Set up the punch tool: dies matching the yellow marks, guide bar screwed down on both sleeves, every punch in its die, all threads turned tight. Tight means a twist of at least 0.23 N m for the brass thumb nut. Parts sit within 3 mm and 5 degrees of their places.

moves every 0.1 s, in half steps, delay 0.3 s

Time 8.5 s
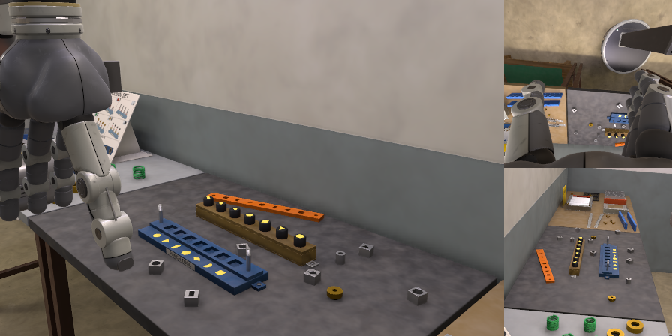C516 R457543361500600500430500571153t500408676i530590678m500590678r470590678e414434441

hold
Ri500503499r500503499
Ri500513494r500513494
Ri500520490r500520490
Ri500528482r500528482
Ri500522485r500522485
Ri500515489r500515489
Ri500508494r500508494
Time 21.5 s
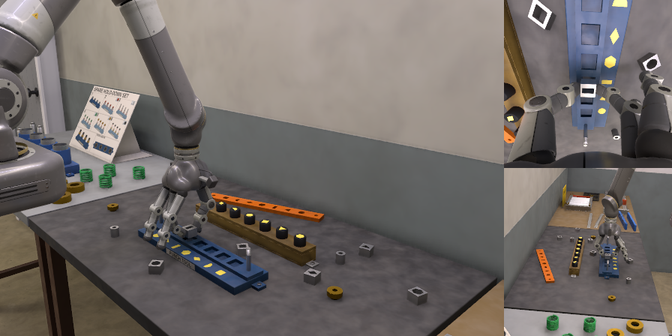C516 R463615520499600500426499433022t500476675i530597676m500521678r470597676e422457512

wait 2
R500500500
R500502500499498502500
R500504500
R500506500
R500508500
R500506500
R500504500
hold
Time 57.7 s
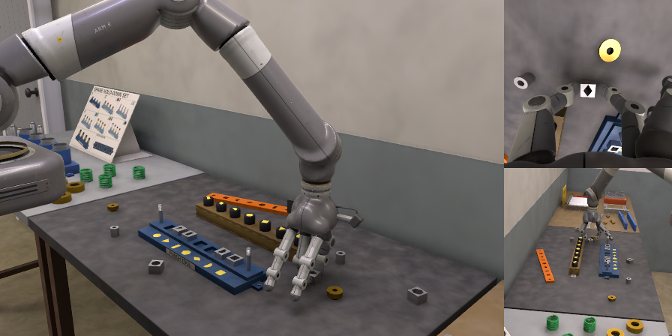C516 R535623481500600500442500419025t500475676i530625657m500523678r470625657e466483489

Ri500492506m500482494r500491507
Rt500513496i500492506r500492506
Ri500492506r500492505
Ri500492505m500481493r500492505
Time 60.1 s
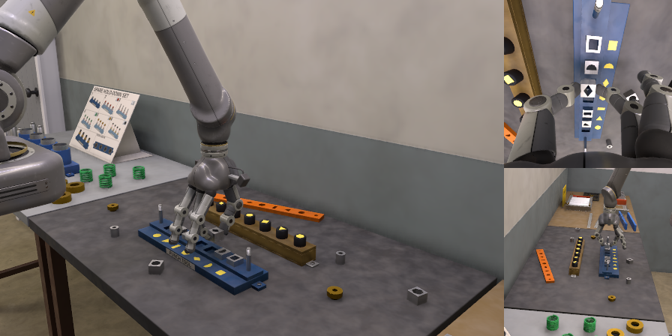C516 R479611504499600499427499432022t500477675i530594676m500522677r470595677e432456503

R500508500
hold
R500500500
hold
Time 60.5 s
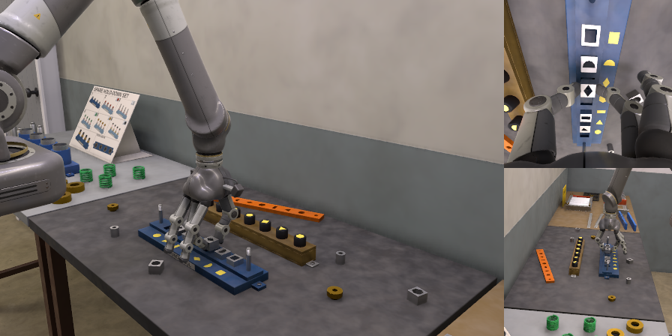C516 R478615504499600499426499432022t500477675i530594676m500522677r470594677e434458504

hold
R501500498
hold
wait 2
R499500502498500499500
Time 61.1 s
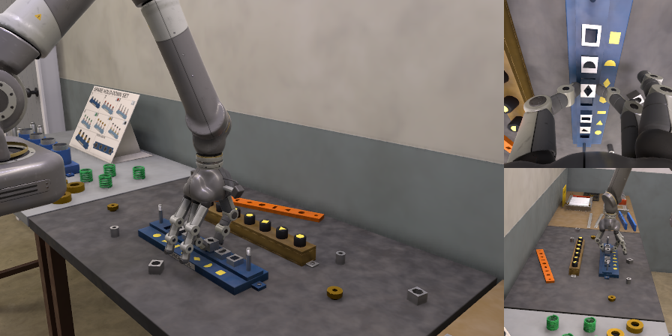C516 R478615504499600499427499432022t500477675i530594676m500522677r470594677e435458504

R499500502496500498500
R499504502496500498500
R500506500
R500506500
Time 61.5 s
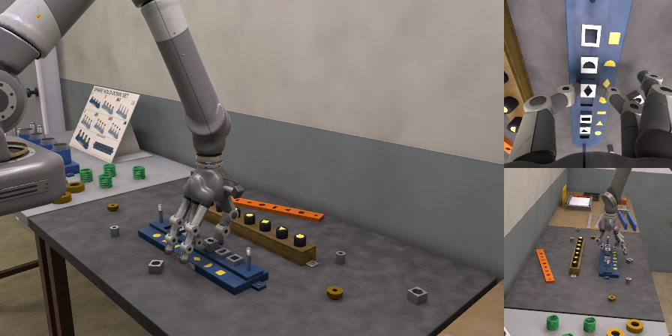C516 R478616504500600498427498432022t500477675i530594676m500522677r470594677e434458505

R500504500
hold
hold
R500500500
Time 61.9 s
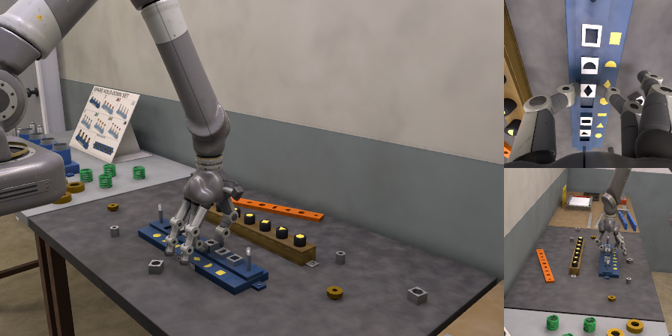C516 R478617504500600497426498432022t500477675i530594676m500522677r470594677e434459506

hold
Rt500509497m500486495
Rt500503499m500495498
Rt500499500m500501500
Rt500498500m500502500
Rt500497500m500503500
hold
Rt500498500
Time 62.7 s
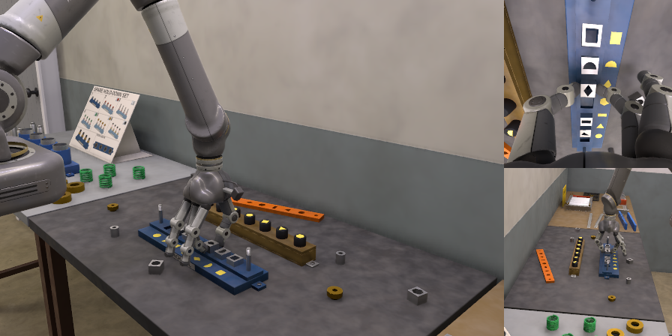C516 R478617504500600497426498432026t500475675i530594676m500523678r470594677e434459506

Rt500498500i500511494m500501500r500511494
Rt500498500i500517491m500501500r500519490
Ri500517491m500501500r500524485
Ri500516490m500501500r500516489
Ri500514490
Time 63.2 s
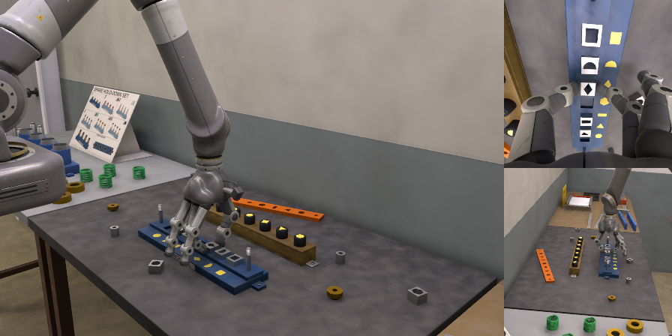C516 R478617504500600497426498432030t500472676i530599674m500526678r470599674e434459506

Rt500499500i500511491
Ri500507494r500506495
R500494500i500503497
R498486499500504500500i500505496r500506495
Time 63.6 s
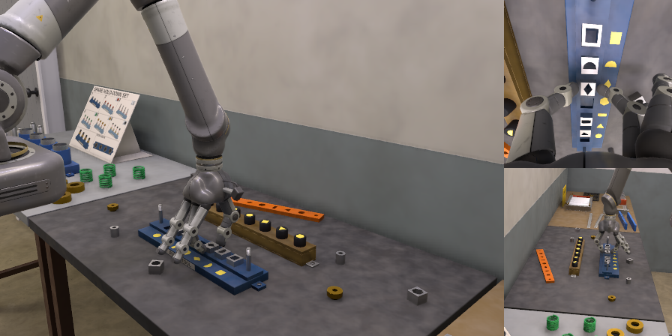C516 R478617504500600497426498432033t500471676i530622660m500527678r470614666e434459506

R495476498500514500500r500506495
R489468495499522502500t500496500i500504497m500505500
R476466489499530502500i500501499
R463472484499536502500r500505496
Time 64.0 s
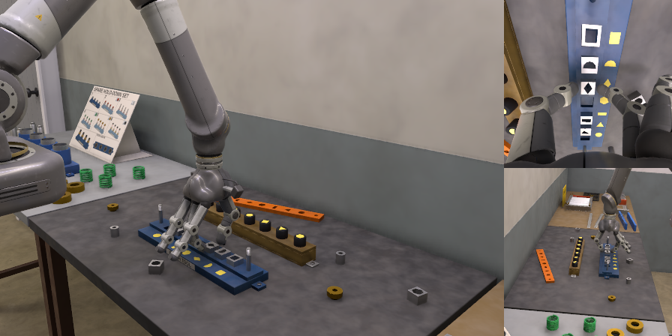C516 R478615504500600497425498434033t500470676i530623659m500527678r470617664e432457506

R454484480501538503500r500505496
R452496479500538504500r500505496
R451504478498536504500i500502498r500503497
R450508480498536504500
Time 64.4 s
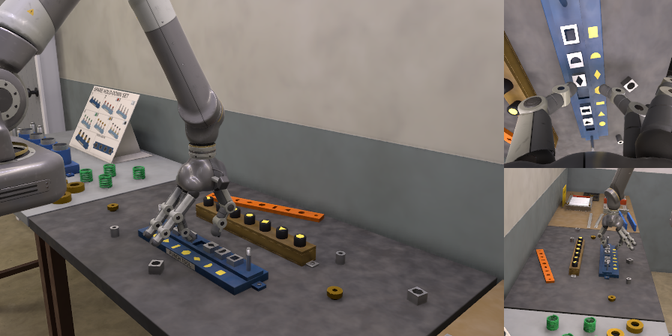C516 R471608502498600497411497454041t500467676i530624658m500531678r470621661e424452505

R450510480501536503500
R451512478501536503500
R451514476501536503500
R454516480501534503500
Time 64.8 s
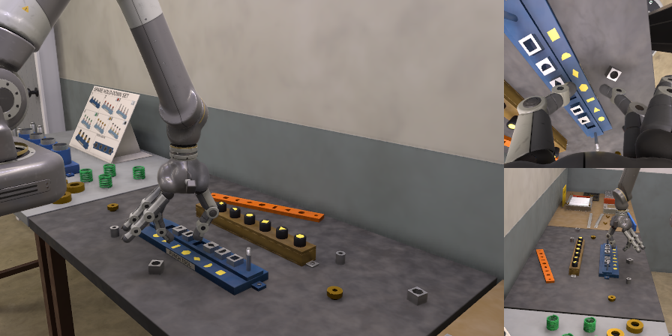C516 R460609497495600498402495482042t500467676i530623659m500531678r470624657e422451504

R465520485501526503500e524504486
R481520489501516503500e527508488
R491514496e519506496
R496506498e509504500
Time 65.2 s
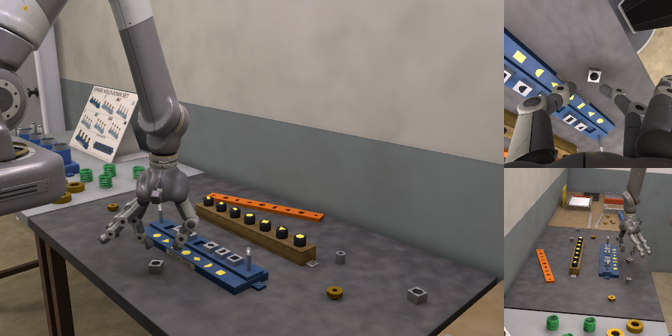C516 R449613492493600501401493510042t500467676i530623659m500532678r470625657e425450502

R500502500500500500500e504502502
Re500502500
R500500500
hold
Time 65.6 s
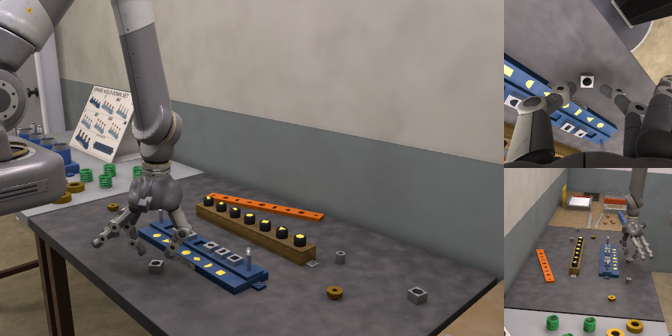C516 R448615492493600502401493513042t500467676i530623659m500532678r470625657e428451501

hold
hold
R500508500
R498518499
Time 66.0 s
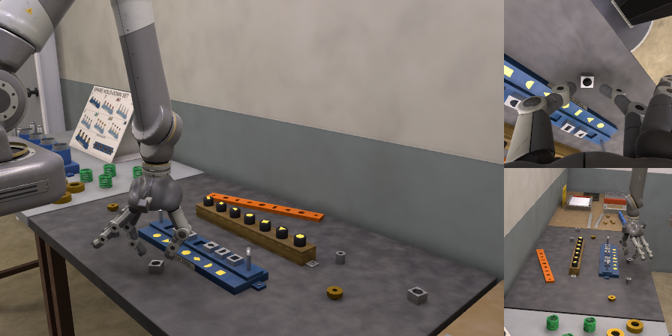C516 R448615492493600502401493513042t500467676i530623659m500532678r470625657e427452501

R498528499499500502500
R500534500t500504500i500502498m500497500
R500526500t500512500m500489500
R500512500
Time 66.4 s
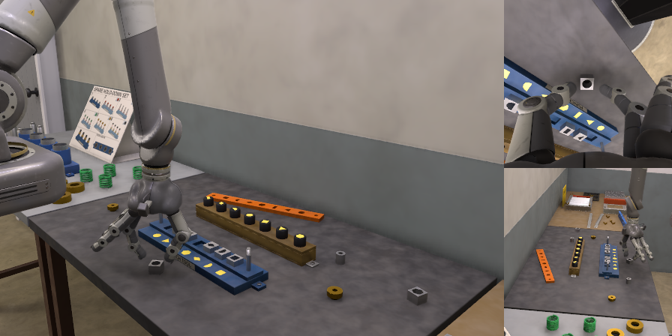C516 R448619492492600501401492513042t500467676i530623659m500532678r470625657e431454502

Rt500501500m500498500
R500500500t500504499i500501499m500493498r500497503
Rt500508497i500497502m500486495r500493506
Rt500514495i500493505m500479492
